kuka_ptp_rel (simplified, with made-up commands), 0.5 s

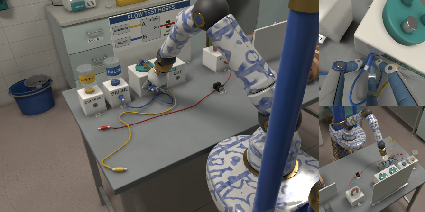R joints -25 36 -18 104 12 9 94, 652 88 50, 56 -2 -83, -3 -100 0, 5, tips 0 -22 145, 6 1 148, -2 2 146. Torso joints 501. Base. Camera -356 570 720, 74 -37 -57, -48 -87 -6

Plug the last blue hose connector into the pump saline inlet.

GRIP(20.5)
SET_thumb({thumb_x 0.0, thumb_y -43.9, thumb_z 18.5})
SET_index({index_x 40.1, index_y 24.1, index_z 42.1})
SET_middle({middle_x -39.6, middle_y 22.3, middle_z 39.9})
SET_base({forward -0.4, left -0.1, turn_left 0.01})
